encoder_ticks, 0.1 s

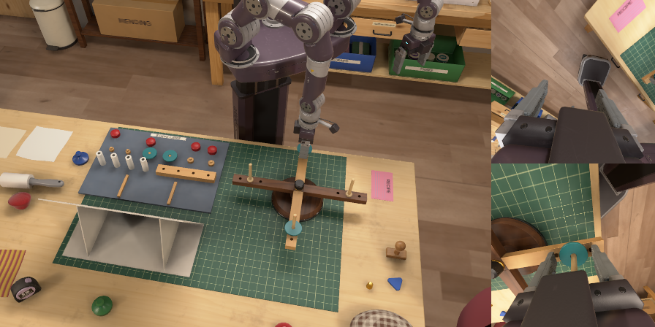R joints -30 34 50 96 1 0 154, 306 -50 97, -1 -1 -100, -81 58 0, 69. L joints 35 15 5 135 0 24 -35, 285 346 313, 0 0 -100, 0 -100 0, 94. Torso joints 939. Base. Camera 1168 -665 1311, -57 25 -78, 42 91 -1
1712,2435,2620,3142,2058,2048,3800,69,2444,2222,2106,3586,2047,2326,1653,94,939,0,0,2048

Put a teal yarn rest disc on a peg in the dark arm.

1711,2421,2615,3156,2058,2053,3803,69,2444,2222,2106,3586,2047,2326,1653,94,939,0,0,2048
